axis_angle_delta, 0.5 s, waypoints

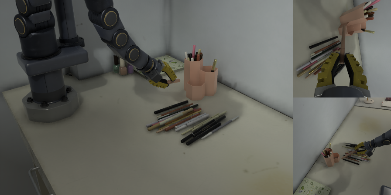R 246 265 121, -13 73 -67, 34 66 66, 9. Camera 913 -201 501, -76 45 -47, 53 85 -4

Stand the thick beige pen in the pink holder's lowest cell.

position: 0.3 2.7 3.0; rotation: 0.00 -0.64 0.77 36.5; gripper: 0.8
